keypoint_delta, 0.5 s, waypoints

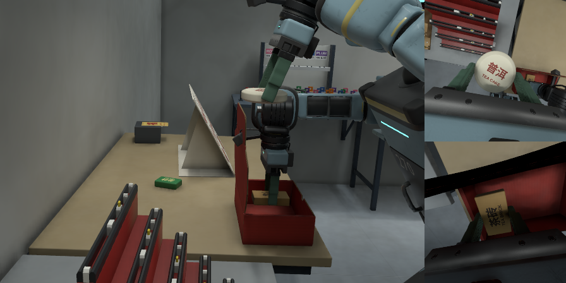R 156 381 1020, 0 100 0, -2 0 100, 50. L 99 98 777, -34 94 1, 1 -1 100, 78. Base. Camera 484, 1 24 97, 100 -4 0

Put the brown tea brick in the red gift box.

R499568499502500503502500494 L500500500500500496500500505 B500500500
